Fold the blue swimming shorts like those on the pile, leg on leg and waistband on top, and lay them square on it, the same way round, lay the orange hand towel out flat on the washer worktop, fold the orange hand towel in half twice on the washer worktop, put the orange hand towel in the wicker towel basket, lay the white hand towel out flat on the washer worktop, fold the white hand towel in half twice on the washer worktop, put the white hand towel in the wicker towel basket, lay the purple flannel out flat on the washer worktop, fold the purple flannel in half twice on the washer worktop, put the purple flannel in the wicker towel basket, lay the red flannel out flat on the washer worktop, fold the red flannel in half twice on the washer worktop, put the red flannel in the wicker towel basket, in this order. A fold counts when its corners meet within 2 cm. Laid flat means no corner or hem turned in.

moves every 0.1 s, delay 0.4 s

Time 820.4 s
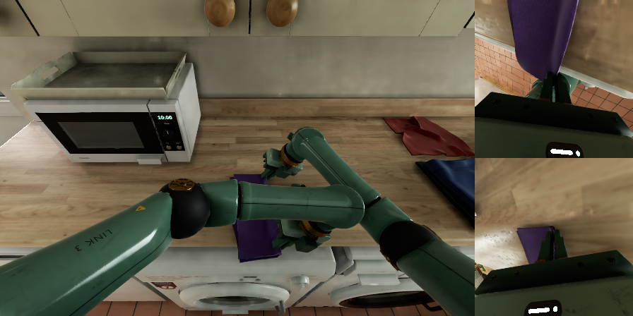C546 R520629357459589519591541506005e576590284 L522630299459591499591541502007e474568290 E500546

R508498500500500500532 L507498499500500493530
R515496500 L512496500500500491500
R518495500500500500503 L515495500500500490503
R517493500500500499500 L512493500500500490500
R512491500500500497500 L507491500500500491500
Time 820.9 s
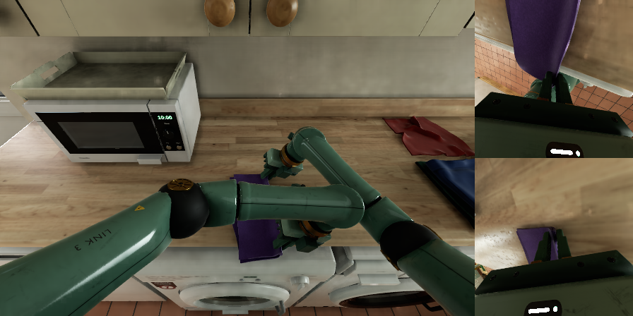C546 R522628358459589519591541506037e577590284 L524630299464593499593536502037e473569290 E500546

R508487500500500496500 L503487500500500493500
R506484500500500495500 L502484500500500494500
R505482500500501494500 L502483500500500494500
R503483500499501495500 L501484500500500495500
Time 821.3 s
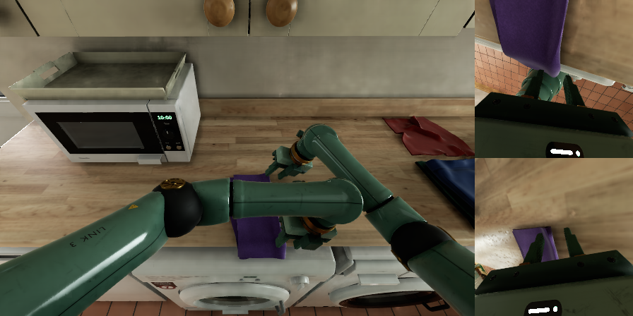C546 R528626358461590519592539506040e581589283 L529627299477597499597523502040e469570292 E500546

R501486500499500496500 L500486499500500497500
R501489500500499497500 L500489499500500498500e496498502
R500492499501496497500 L497492499500503499500
R500495499502493495495 L493493498501507499504
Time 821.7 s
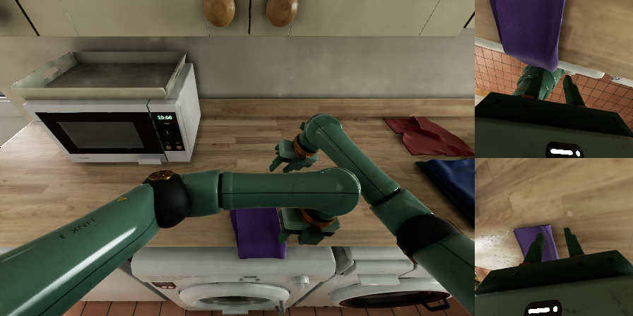C546 R530620358467592520594532505040e583586285 L529621299485599499599515502040e466568294 E500546

R498495500503490493500 L490491498501510499500
R498494500504487491500 L487490497501513499504
R498495500504486491500 L486490496501514499500
R497495500504486491495 L485491496501514498500
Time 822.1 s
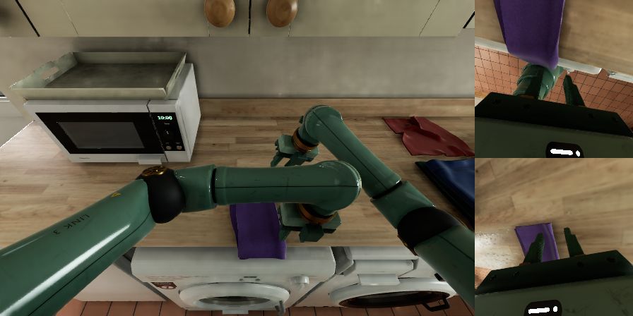C546 R531616358472594519596526511035e583583288 L528617299488599501599512497042e462567296 E500546

R497496500505485491500 L485491497501513498500
R496496500505485491497 L484492497501513499505e484502503
R496496501504486491500 L484493496501514499500e484503502
R497497501504486491497 L484494496500514499500e483503502
